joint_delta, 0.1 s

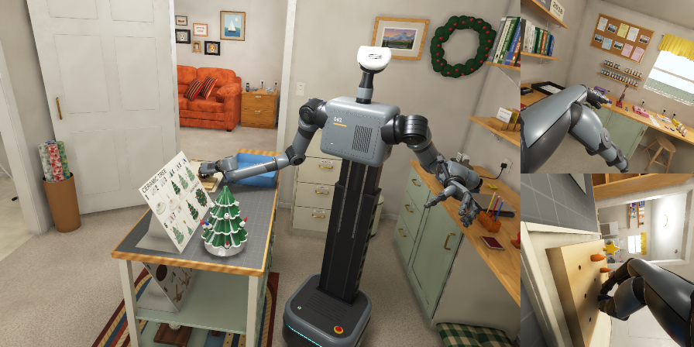R joints -19 18 34 80 -40 -40 29, 232 -760 42, -39 -61 -69, 71 -67 20, 0, tips 16 34 123, 24 57 124, 6 44 73, -13 41 65. L joints -52 17 45 140 -112 29 -136, 369 419 339, 83 -33 -46, -47 -86 -22, 96, tips 17 13 122, 29 -106 123, 6 -107 125, -18 -107 121. Torso joints 797. Base. Camera 1453 450 836, -75 -51 -41, -58 81 5

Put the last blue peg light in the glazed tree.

R500500500500500500500499t501507498i499494498m500500497r500500497 B500500500
